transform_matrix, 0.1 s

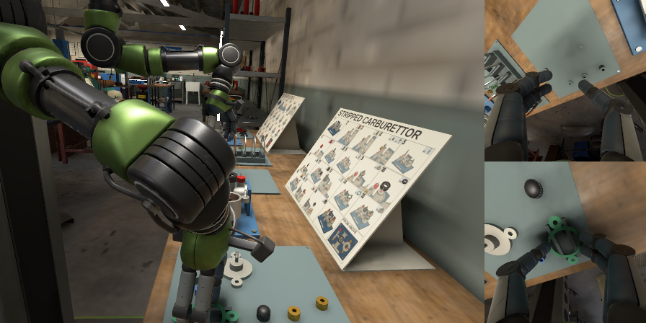R 377 -323 23, 0 0 -100, -29 -96 0, 43, tips 0 -31 146, 12 29 147, -12 30 146. L 396 238 145, 15 18 -97, -62 -75 -24, 40, tips 0 29 146, 12 -28 146, -12 -28 146. Base. Camera 388 -641 331, 8 96 -28, 100 -7 6
right matrix: 0.956 -0.295 0.002 0.377 -0.295 -0.956 -0.001 -0.323 0.003 0.001 -1.000 0.023; gripper: 0.043; thumb: 0.000 -0.031 0.146; index: 0.012 0.029 0.147; middle: -0.012 0.030 0.146
left matrix: 0.774 -0.616 0.148 0.396 -0.633 -0.752 0.183 0.238 -0.001 -0.235 -0.972 0.145; gripper: 0.040; thumb: 0.000 0.029 0.146; index: 0.012 -0.028 0.146; middle: -0.012 -0.028 0.146
base: 0.000 0.000 0.000

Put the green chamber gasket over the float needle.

right matrix: 0.956 -0.295 0.002 0.377 -0.295 -0.956 -0.001 -0.323 0.002 0.000 -1.000 0.029; gripper: 0.023; thumb: 0.000 -0.026 0.145; index: 0.012 0.024 0.146; middle: -0.012 0.027 0.146
left matrix: 0.774 -0.615 0.149 0.397 -0.633 -0.752 0.183 0.238 0.000 -0.236 -0.972 0.145; thumb: 0.000 0.030 0.146; index: 0.012 -0.027 0.146
